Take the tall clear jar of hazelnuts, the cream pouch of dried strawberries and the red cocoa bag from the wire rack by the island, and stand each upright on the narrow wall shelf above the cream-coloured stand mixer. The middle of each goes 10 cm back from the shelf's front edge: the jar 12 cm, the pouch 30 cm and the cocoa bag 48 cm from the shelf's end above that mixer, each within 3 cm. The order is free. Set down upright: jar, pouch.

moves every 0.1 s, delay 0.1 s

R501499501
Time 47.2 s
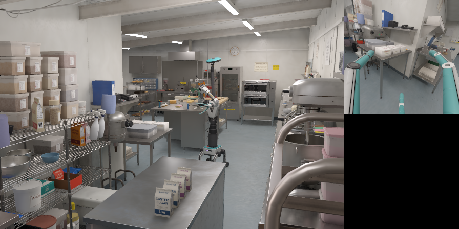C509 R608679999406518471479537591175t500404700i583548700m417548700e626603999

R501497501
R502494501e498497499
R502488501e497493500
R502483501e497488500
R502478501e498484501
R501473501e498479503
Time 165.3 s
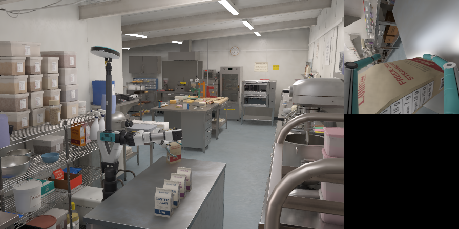C509 R508714999567551555434575511140t500424700i566539700m434538699e506650925

Rt500511500i491494500m511494500
Rt500511500i491494500m511494500
Rt500511500i491495500m511494500
Rt500511500i491495500m511494500
Rt500511500i490495500m511494500
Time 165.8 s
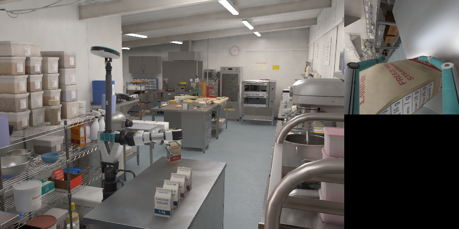C509 R508714999567551555434575511102t500443700i551530700m452528699e506650925

Rt500512500i490494500m510494500
Rt500512500i490494500m499500500
Rt500512500i490494500m498501500
Rt500511500i490494500m497502500
Rt500505500i491495500
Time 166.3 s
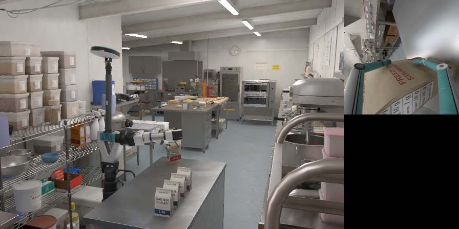C509 R508714999567551555434575511073t500464700i533519700m454527700e506650925

Rt500504500i495497500
Rt500506499i494497499m507496500
Rt500516496i482490495m521488498
Rt500525492i470483489m535480493
Rt500525492i470485489m539477491
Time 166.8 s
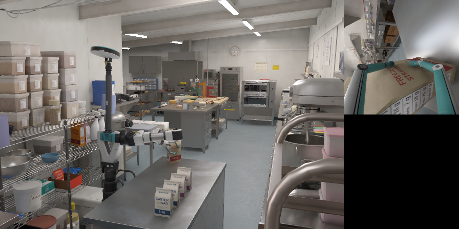C509 R508714999567550555434574512056t500473698i522508697m455527700e506650925

Rt500520494i479496494m540475490
Rt500515496i489507499m532478493
Rt500512498i492511501m527479495
Rt500509499i494514501m523480496
Rt500508499i494515501m521480496
Rt500505499i497515501m517482497
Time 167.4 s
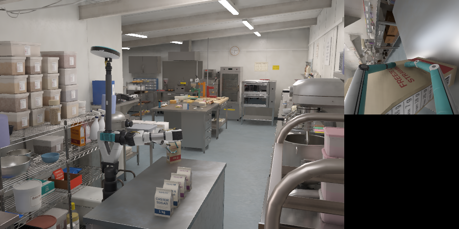C509 R508713999567551555434574512053t500475698i519506696m454527700e506650925

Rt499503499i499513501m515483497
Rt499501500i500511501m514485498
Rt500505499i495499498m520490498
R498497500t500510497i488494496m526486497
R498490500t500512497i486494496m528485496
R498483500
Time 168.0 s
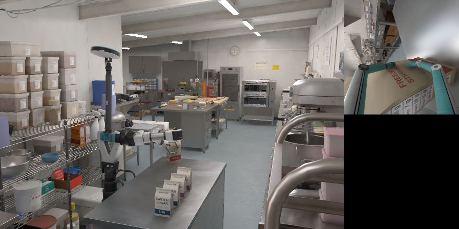C509 R508714999567551555434575511055t500474697i521508697m454527699e506650925

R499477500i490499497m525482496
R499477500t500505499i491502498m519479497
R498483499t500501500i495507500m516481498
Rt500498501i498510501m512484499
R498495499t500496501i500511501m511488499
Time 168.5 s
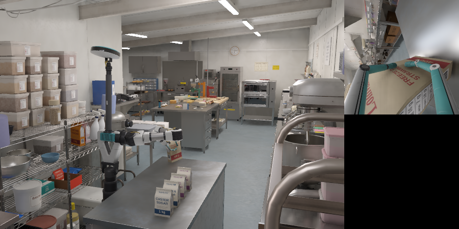C509 R508707999567551554434575511054t500476697i520507697m453527700e506649923

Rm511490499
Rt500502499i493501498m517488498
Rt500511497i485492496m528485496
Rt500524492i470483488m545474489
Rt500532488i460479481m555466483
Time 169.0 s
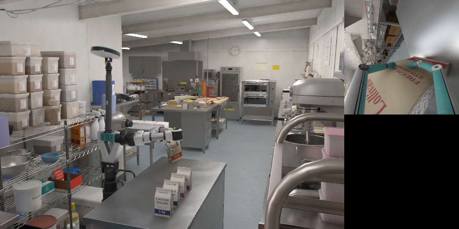C509 R508706999567551554434575511055t500476697i521508697m455529700e506649923

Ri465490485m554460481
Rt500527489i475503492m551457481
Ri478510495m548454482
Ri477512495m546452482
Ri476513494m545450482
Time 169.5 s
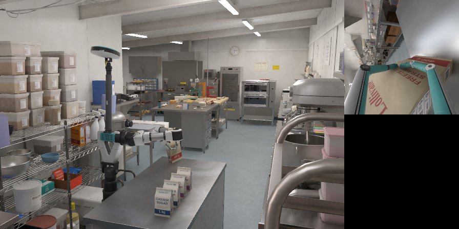C509 R508706999567551554434575511043t500482695i510495692m456532699e506649923

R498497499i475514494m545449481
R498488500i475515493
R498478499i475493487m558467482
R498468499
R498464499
